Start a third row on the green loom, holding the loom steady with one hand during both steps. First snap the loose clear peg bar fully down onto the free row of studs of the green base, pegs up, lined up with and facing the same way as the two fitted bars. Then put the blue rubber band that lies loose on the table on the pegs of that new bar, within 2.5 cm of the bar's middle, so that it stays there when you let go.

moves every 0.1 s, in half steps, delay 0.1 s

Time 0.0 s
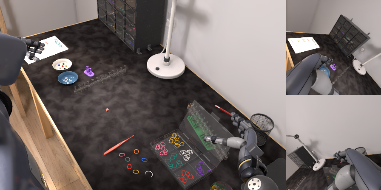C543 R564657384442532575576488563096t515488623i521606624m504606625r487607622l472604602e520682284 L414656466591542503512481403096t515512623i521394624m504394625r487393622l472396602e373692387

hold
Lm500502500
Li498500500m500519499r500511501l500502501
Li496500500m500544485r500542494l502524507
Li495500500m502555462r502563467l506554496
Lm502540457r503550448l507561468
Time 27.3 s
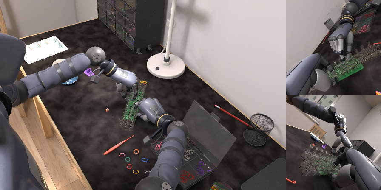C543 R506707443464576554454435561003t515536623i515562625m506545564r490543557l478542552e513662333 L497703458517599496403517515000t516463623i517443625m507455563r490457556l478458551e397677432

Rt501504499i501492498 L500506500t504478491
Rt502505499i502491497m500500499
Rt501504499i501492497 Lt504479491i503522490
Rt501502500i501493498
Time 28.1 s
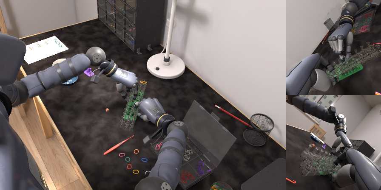C543 R506707443464576554454435561003t515536623i516562625m506545563r490543556l478542551e513662333 L497703458516599496402517515000t516463623i518443625m507455563r490457556l478458551e397677432

Rt501501500i501494499 L494504499496502480500
Rt501499500i500496499m500500501 L496504500495502482500
Rt501499500m500499502r500500501l501500501 L500504500497500488500
Rt501498500i500497499m500499503r500499502l501499502 L503504499
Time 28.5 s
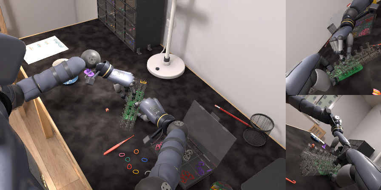C543 R506707443464576554454435561003t515536623i516563625m506545563r490543556l478542551e513662333 L497704458528596493405529515000t516463623i516443624m507455563r490457556l478458551e394679429

Rt501498501m500499503r500499503 L504504500501498503500
Rt501501500i501494498 L506502501501498507500
Rt501504499i501491497m500501500r500501500 L506502501501500512500
Rt501505499i501490498m500501498r500501498l500501499 L505502503503500512500
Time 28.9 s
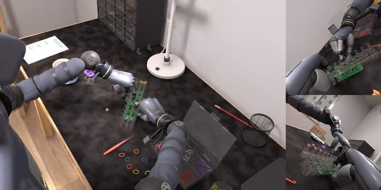C543 R506707443464576554454435561003t515535623i516562625m506544566r490542559l478541553e513662333 L497704458528596494405529514000t516463623i516444624m507455563r490457556l478458551e394679429

Rl500501498 L503502504504500511500
Rm500500498r500501498 L503502504501500507500
Rt501503499i501493497 L501504503500500504500
Rt501500500i501495498 L501504503
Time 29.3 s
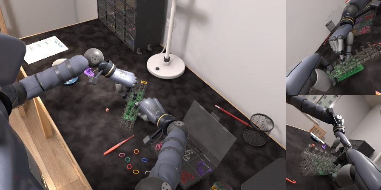C543 R506707443464576554454435561002t515536623i515562625m507544564r490543557l478541552e513662333 L498704458521598495403521515000t516463623i516444624m507455563r490457556l478458551e396677431

Rt501499500i500497499m500500501 L501504503501500503500
Rt501500500i500495499m500500502r500499501l501499501 L502504505
Rt501504499i501491498l501500501
Rm500501500r499500500
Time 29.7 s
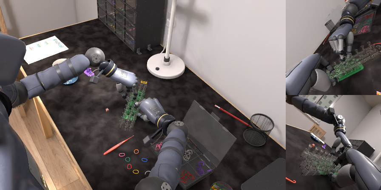C543 R506707443464576554454435561003t515536623i515563625m507544564r490543557l478541552e513662333 L498704458519598495403520515000t516463623i516444624m507455563r490457556l478458551e397677432

Rm500501499r500501499l500501499 L500502504501498503500
Rt501502500i501492498 L499502502
Rt501500500i501494498m500500499
Rt501499500i501495499
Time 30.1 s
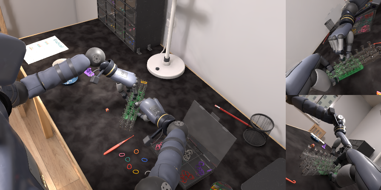C543 R506707443464576554454435561003t515536623i515562625m507545564r490543557l478542551e513662333 L498704458518598496403519515000t516463623i516444624m507455563r490457556l478458551e397677432

Rt501498500i500496499m500499501r500499501l500499501
Rt501500500m500499502
Rt501502500i501493498m500500501 Lt503483494i503516493
Rt502504499i502490497r499500499 Lt501494498i501506498
Rm500501499r499501499l501501499 L498502504t500501500i500499500
Ri501491498 Lt500502500i500498500
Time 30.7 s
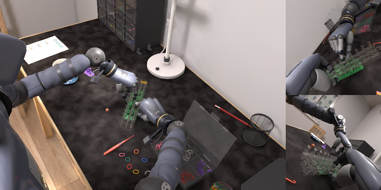C543 R506707443464576554454435561003t515536623i515562625m507545564r490542557l478541552e513662333 L498704458518598496403519515000t516464624i516443624m507455563r490457556l478458551e397677432

Ri501492498m500500499r500501499l500501499 L496500503
L498496504
Rt501502500 L498490504
Rt501501500i501493498 L501480503
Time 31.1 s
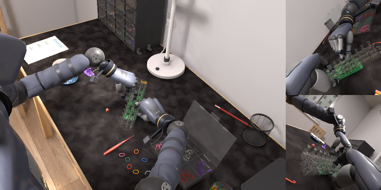C543 R506707443464576554454435561002t515536623i515562625m507545563r490543556l478542551e513662333 L497704458518598496403518515003t515466624i516440625m507455563r490457556l478458551e397677432

Ri501494498 L501472503500500500500
Rt501500500i501495499 L500468500t500501500i499501500m500500501r500501501l500500501
Rm500500501r500499501l501499501 L500468500498500499500i499500500m500500502r500501502
Rt501502500i501493499 L497476505495500493500t500502500i500498500m500500504r500502506l501502505
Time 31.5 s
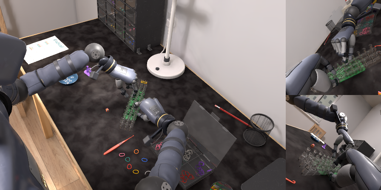C543 R506707443464576554454435561003t515536623i515562625m507545563r490543556l478542551e513662333 L497699459518598496403518515003t515466624i516441625m507455563r490457556l478458551e397675434

Ri501493498l501500500 L494486513490500484500t500502501m500501504r500500505l500501503
Rt501501500i501494498r500501499 L492492516487502481500i500498501m500501507r500501503l501503504
Rt501499500i501496499r500501500 L493492514486502482500r500500502l501502503
Rt501497500i500497499m500500502r500500501l500499501 L496496509492500489500m500499504r500500502
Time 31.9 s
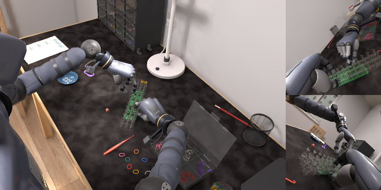C543 R506707443464576554454435561003t515536623i516562625m507545564r490542557l478542551e513662333 L496695461527596490405528514006t515468624i516439625m507456568r490459561l478460555e395675433

Rt501498500r500499502l500499502 Lm500500502r500500502l500500502
Rt501501500i501493498 Lm500500502r500500502
Rt501504499i501490497m500500499r500500499l501500500 Lr500500502l500500501
Rl500501499 Lm500500502l500499501
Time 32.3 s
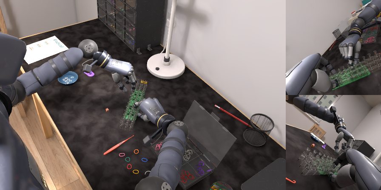C543 R506707443464576554454435561003t515536623i515563624m507545565r490542558l478541553e513662333 L496694461531594486406533513006t515468625i516438626m507456573r490459564l479462558e395676432

Rt501501500i501493498 Li500499500
Rt501500500i501494499 Lt514494499i499486501m499500507r500500502
Rm500500501r500500501l501499501 Lt538478491i498458497m498489532r500503515l501502505
Rm500500502r500500502 Lt548460476i505439486m495446550r496478547l497494529
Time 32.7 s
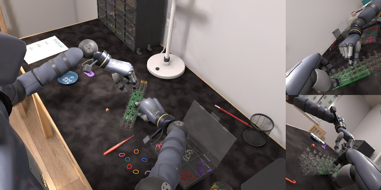C543 R506707443464576554454435561003t515536623i515562625m507545564r490542557l478542552e513662333 L496694461531594486406533513007t524465624i515430627m506457579r490459567l479461559e395676432

Rl501499502 Lt534448462i509443477m497402526r492427548l487458544
Lt503447456i509463478m500405493r492398515l478424524
Rr500499501 Lt491465471i507483487m502444476r496421485l483430500
Lt493486487i504492493m502489492r501474487l494464489
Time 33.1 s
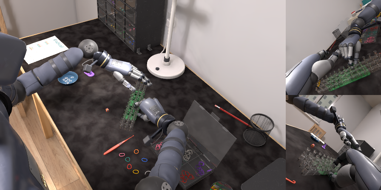C543 R506707443464576554454435561003t515536623i515562625m507544566r490542559l479540554e513662333 L496694461531594486406533513030t565406581i523364604m503357611r482375614l460405603e395676432

Rm499500501 Lt498500501i499507507m500507506r501497497l499489492
Lt499515511i491537523m499547520r501520511l501504502
Lt489528514i490569526m500588500r504568510l508538512
Lt476540508i495577513m502588467r506592476l516571493
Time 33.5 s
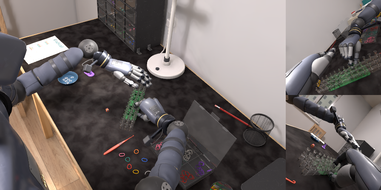C543 R506707443464576554454435561003t515536623i516562625m506544567r490541560l479540554e513662333 L496694461531594486406533513009t557406583i519383619m503382623r484375612l459388595e395676432

Lt467541495i500553501m503554453r506570451l516565467
Lt476530493i501523497r503528454l505537460
Lt487515494i500506499l505508473
Lt495504496m500501494r500500494
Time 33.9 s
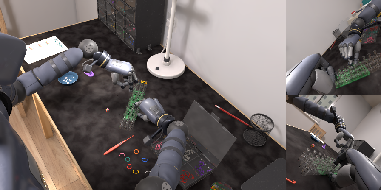C543 R506707443464576554454435561003t515536623i516562625m506544567r490541560l479540554e513662333 L496694461531594486406533513000t525451583i517447626m506456579r490460570l476462567e395676432

L501502498t497503498l501499496
L505514489t498503499i500502500
L510528480i501504499
L510532485
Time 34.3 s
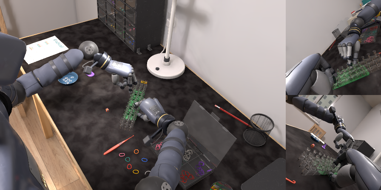C543 R506707443464576554454435561003t515536623i516562625m506544567r490541560l479540554e513662333 L497696460531594486406533513000t521455580i517449625m506457575r490460567l477461560e395677432

Rr500500499 L504528495
L500524500
L499522502
L500520500
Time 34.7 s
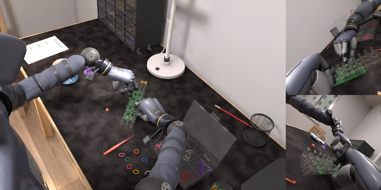C543 R506707443464576554454435561003t515536623i516562625m506544567r490541559l479540554e513662333 L497702459531594486406533513000t521456580i518452625m506457575r490460567l477461560e395679430

Rl500500499 L500518500
hold
Rm500500499
Rt501501500i501493498r500501499 Li499500500
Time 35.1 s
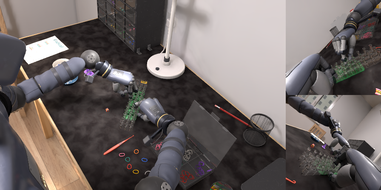C543 R506707443464576554454435561003t515536623i516562625m506544566r490542559l478540553e513662333 L497704459532594486407533513000t521456580i517452625m506457575r490460567l477461560e395680429

Rt501503500i501492498m500500498l500501499
Rm500500498r500501498
Rm500501498l500501498 L500508500
Rt501500500i501494499 L500512500
Rt501498500i501496499l501500500 L498518499
Rt501497500i501497499m500499502r500500501l501499501 L498524499
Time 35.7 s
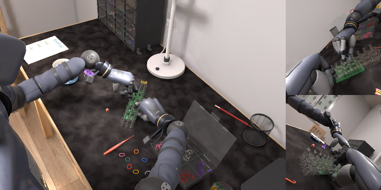C543 R506707443464576554454435561003t515536623i515562625m506545564r490542557l478542551e513662333 L497704459532594486407534513000t521456580i517452625m506457575r490460567l477461560e395680429

Rt501497501i500498500m500499503r500499502l501499502 L498530499
Rm500499504r500499503l500499503 L498534499
Rt501501500i501492498m500500502 L496538498
Ri501492498m500500499r499501500l500501500 L498540499
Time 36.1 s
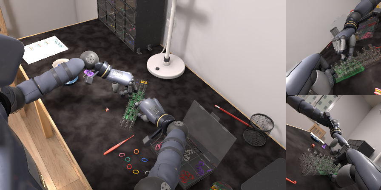C543 R505707442464576554454435561004t514535623i515564626m506544566r490542559l479540553e513662334 L497704459533593487407535513000t521456580i517452625m506457575r490460567l477461560e395680428

Rt501499500i501494498
Rt501498501i500496499m500500499r500500499l500500499 L499540497i500502499
Rt501497501i500497499m500500501r500499501l501499500
Rt502498500i501496499m500500502l501499501
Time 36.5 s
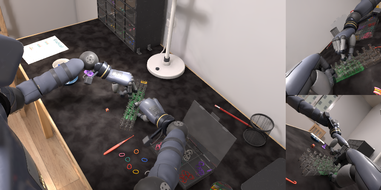C543 R505707442464576554454435561004t514535623i515563625m506544566r490542559l478541553e513662334 L497704458534593487407536513000t521456580i517451625m506457575r490460567l477461560e395680428

Li500503499
Li501505498
Rt501502500i501491498r500500499 Li501506498
Rt502505499i502488497m500500498r500501498l500501498 L500538500i500504499
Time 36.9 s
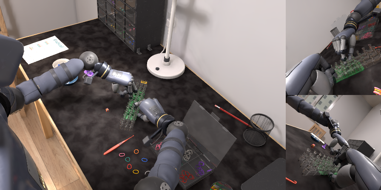C543 R505707442465576554454435561004t515535623i515564625m506544567r490541560l479540554e513662334 L497704458534593487407536513000t521456580i517451625m506457575r490460567l477461560e395680428

Rm500500497r500501497 L500528500
Ri502490497l500501498 L500516500
Rt501502500i501492498m500501498r500501498l500501498 L500504500i500502499
Rt501501500i501493498m500501498 L500490500
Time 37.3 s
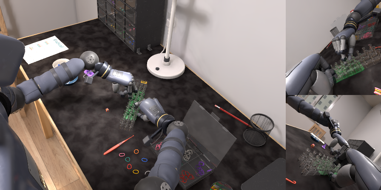C543 R506707443464576554454435561002t515536623i516562625m506544565r490542558l478541552e513662334 L497704459533593486407534513000t521456580i517452624m506457575r490460567l477461560e395680428

L498468499
Rt500501500i500495499 L498450499
Rt500499500i500496499m500500501r500500501l501499501 L500462500i499500500
Rm500500502 Li499496501
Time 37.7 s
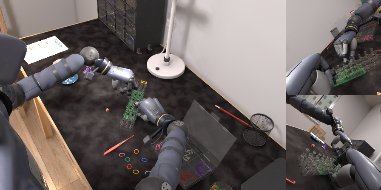C543 R506707443464576554454435561003t515536623i516562625m506545563r490543556l478542551e513663333 L497698458531594486406533513000t521456580i518455623m506457575r490460567l477461560e395678430

Rt500498500i500496499m500499503r500499502l501499502 Li500499501
Li500498501
Rt501502500i501493498l500500501 Li500498501
Rt501504499i502491497m500501499r500500499l500500499
